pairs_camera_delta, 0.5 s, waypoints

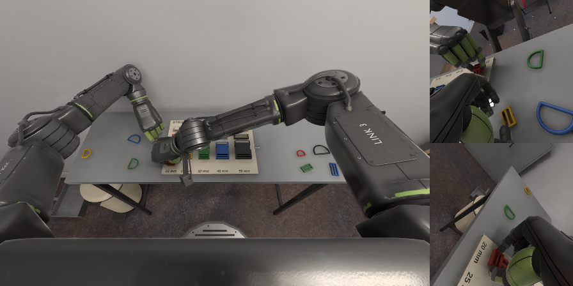R -153 66 591, 0 35 94, -100 0 0, 13, tips 15 28 125, 15 66 126, 7 45 63, -10 43 56, -22 41 51. L -243 -25 668, 1 56 83, -48 -72 50, 23, tips 17 -20 106, 17 -73 107, 6 -43 75, -10 -40 66, -21 -39 60. Base. Head 0 57. Camera 569, 0 -54 -84

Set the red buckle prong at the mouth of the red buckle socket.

R: position x=-1 y=-4 z=+12 rotation rx=+2.0 ry=+0.1 rz=-0.1 grip=-12 thumb thumb_x=+1 thumb_y=+10 thumb_z=-2 index index_x=+1 index_y=-9 index_z=-2 middle middle_x=+0 middle_y=+0 middle_z=+0 ring ring_x=+0 ring_y=+0 ring_z=+0 little little_x=+0 little_y=+0 little_z=+0 | L: position x=+0 y=+0 z=+0 rotation rx=+0.0 ry=+0.0 rz=+0.0 grip=+1 thumb thumb_x=+0 thumb_y=+0 thumb_z=+0 index index_x=+0 index_y=+0 index_z=+0 middle middle_x=+0 middle_y=+0 middle_z=+0 ring ring_x=+0 ring_y=+0 ring_z=+0 little little_x=+1 little_y=+0 little_z=-1
